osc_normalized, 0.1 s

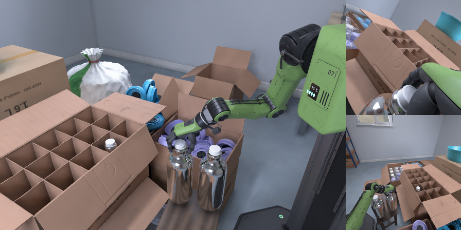R 405 -284 685, 13 -5 -99, 93 -34 14, 54, tips 15 12 125, 24 83 126, 6 79 126, -10 40 66. Camera 633 483 1339, -21 -82 -53, -97 25 0

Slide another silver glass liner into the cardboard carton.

[0.000, 0.000, 0.000, 0.000, 0.000, 0.000, -0.08, 0.000, -0.014, 0.000, 0.000, -0.011, 0.000, 0.000, 0.014, 0.000, 0.000, 0.000, 0.000]
